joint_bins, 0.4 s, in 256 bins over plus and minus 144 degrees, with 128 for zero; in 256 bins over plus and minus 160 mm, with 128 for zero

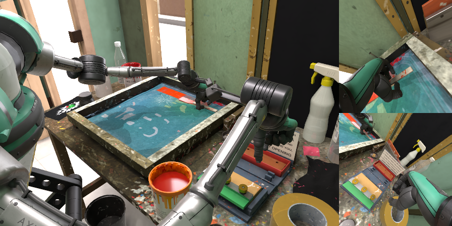R joints 59 38 -38 91 62 -75 -6, 599 -164 196, -1 1 -100, 78 62 0, 18, tips 15 23 124, 15 70 126, 6 43 74, -10 40 66, -22 39 59. L joints 57 34 -48 62 26 -61 52, 677 334 34, 0 0 -100, -89 -46 0, 15, tips 17 -26 107, 17 -68 108, 6 -43 74, -10 -40 66, -22 -39 60. Torso joints 223. Base. Camera 277 -567 597, 22 83 -51, 95 -30 -7

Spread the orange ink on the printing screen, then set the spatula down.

128 128 128 128 128 128 128 49 128 128 128 128 128 128 128 128 128 128 128 128 128 128 128 128 128 128 127 128 129 128 39 128 128 128 128 128 128 128 128 128 128 128 128 128 128 128 128 128 128 128
